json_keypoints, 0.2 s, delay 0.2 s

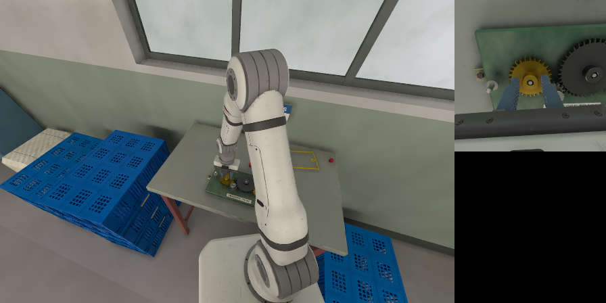R 469 88 55, 0 0 -100, -38 -92 0, 34. Base. Camera 2 141 753, 67 -8 -74, -11 -99 0
{"arm": {"points": [469.1, 88.8, 175.4, 479.1, 113.3, 55.3, 458.5, 63.5, 55.5]}, "base": [0.0, 0.0, 0.000]}

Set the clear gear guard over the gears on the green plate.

{"arm": {"points": [487.6, 26.9, 196.6, 498.7, 56.4, 76.5, 476.2, -3.4, 76.8]}, "base": [-0.1, -0.1, 0.000]}
